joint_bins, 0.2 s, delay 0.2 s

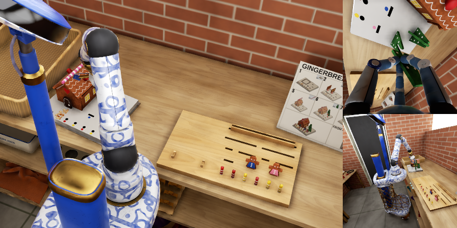R joints -39 21 3 117 -30 33 72, 440 255 983, 32 -5 -94, 94 -10 33, 4, tips 0 -9 145, 9 5 146, -10 5 146. Torso joints 576. Base. Camera -697 -444 2216, 65 24 -72, 38 -92 3

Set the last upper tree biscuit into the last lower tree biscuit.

129 129 128 130 129 123 129 0 128 127 129 127 128 128 129 128 128 128 128 128 128
